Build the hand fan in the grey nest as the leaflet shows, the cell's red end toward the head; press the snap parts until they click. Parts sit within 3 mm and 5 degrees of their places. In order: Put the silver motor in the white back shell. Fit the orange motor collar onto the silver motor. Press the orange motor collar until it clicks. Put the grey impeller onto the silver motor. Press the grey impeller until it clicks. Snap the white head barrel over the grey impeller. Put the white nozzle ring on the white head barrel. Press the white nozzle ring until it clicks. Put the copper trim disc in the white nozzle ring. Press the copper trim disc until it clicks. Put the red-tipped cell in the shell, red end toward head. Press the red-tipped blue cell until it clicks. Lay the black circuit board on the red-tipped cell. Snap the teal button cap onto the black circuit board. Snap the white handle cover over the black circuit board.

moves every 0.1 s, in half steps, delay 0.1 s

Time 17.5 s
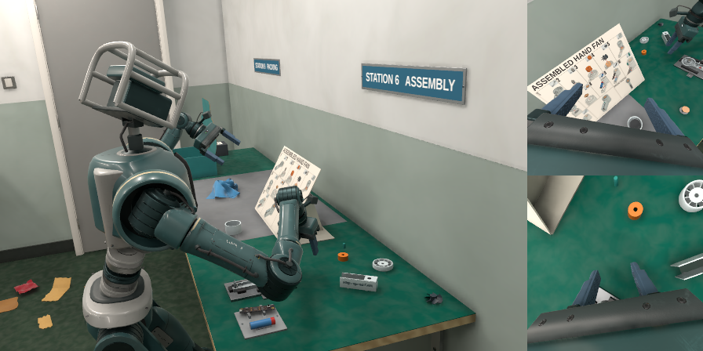C516 R526652576522592533584500445055e500625485 L465594665579558481451540423110e376620662

R593502555503520496500
R592504553503520496500
R581506550501516497500
R568510541501512497500
R546516527
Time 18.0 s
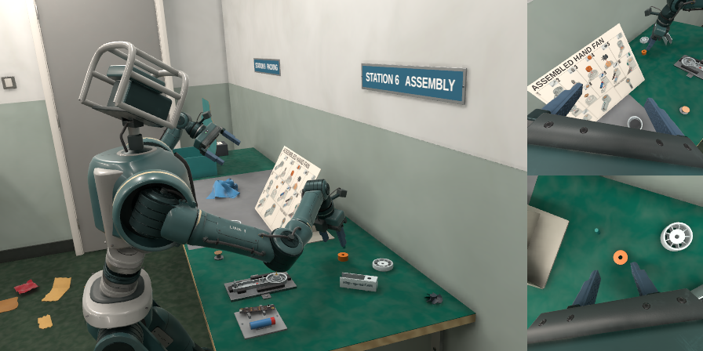C516 R551653591528591530573500432055e502616508 L465594665579558481451540423110e376620662

R527522514
R512516506
R504508503
hold
hold
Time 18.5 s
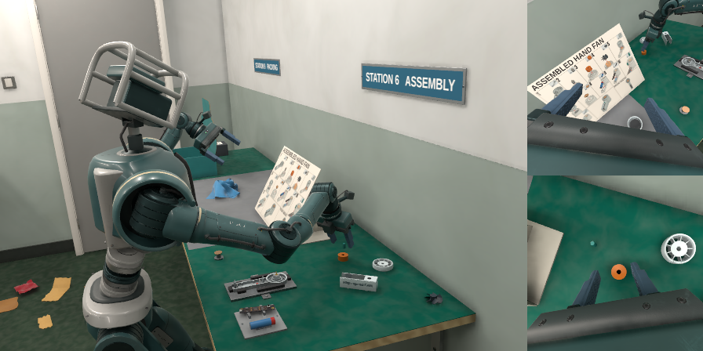C516 R554657593529591530573499431055e502615511 L465594665579558481451540423110e376620662

hold
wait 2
R501514497501500502500
R502528495501500502488
R502536495
R501534497
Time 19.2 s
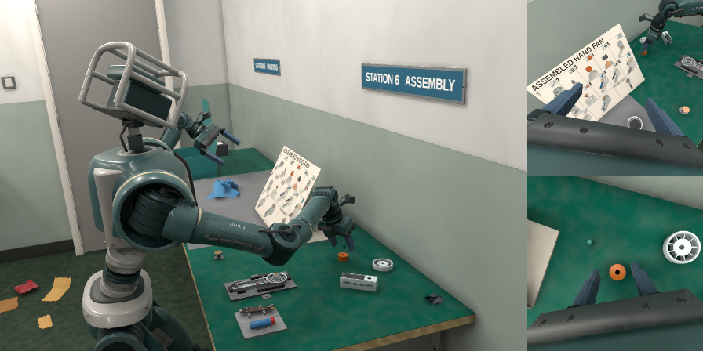C516 R555662592529591531573500431046e501617510 L465594665579558481451540423110e376620662

R500530500
R500526500
R500516500
hold
hold
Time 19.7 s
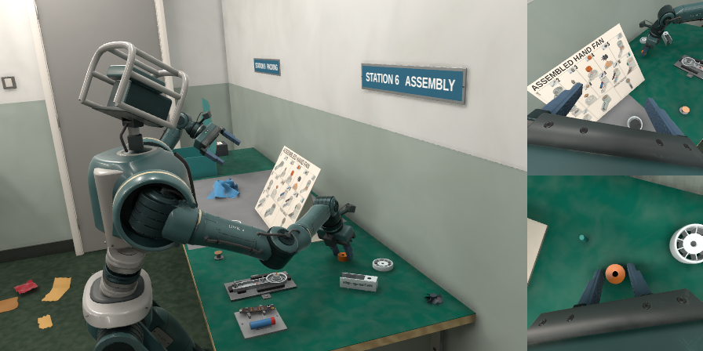C516 R555667592529591531573500432043e500619511 L465594665579558481451540423110e376620662

R500500500502502499482
hold
R499500498500500500500
hold
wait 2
R500482500500500500504
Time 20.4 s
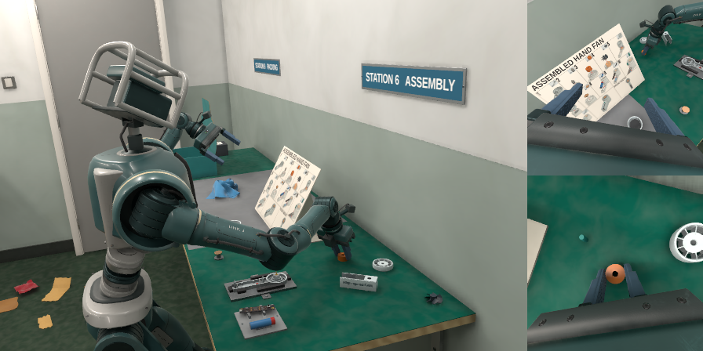C516 R555667592529591531572500431032e500619510 L465594665579558481451540423110e376620662

R496464497
R475454485
R448456470501496502500
R427464455501488502500e500526431
R413474448498480501500
